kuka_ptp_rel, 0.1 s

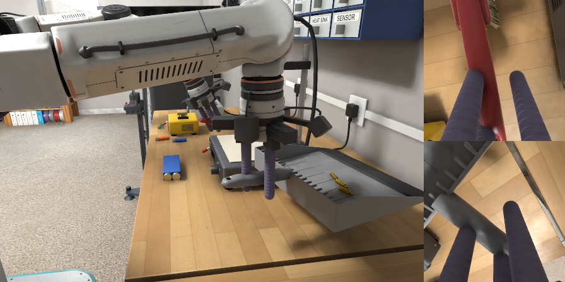R joints 79 47 109 64 40 115 145, 742 -420 111, 5 1 -100, 22 -98 0, 34. L joints 100 27 65 88 -85 -69 87, 745 90 62, 42 0 -91, 0 -100 0, 34. Torso joints 763. Camera 597 -852 357, 13 93 -34, 99 -14 -1

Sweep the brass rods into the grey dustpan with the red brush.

R: PTP_REL {A1 -1.51, A2 -0.82, A3 0.09, A4 -0.82, A5 -0.21, A6 -0.98, A7 3.01}
R: GRIP(24.1)
L: PTP_REL {A1 -0.24, A2 -0.09, A3 -0.22, A4 -0.19, A5 -0.35, A6 0.41, A7 -0.03}
L: GRIP(24.2)
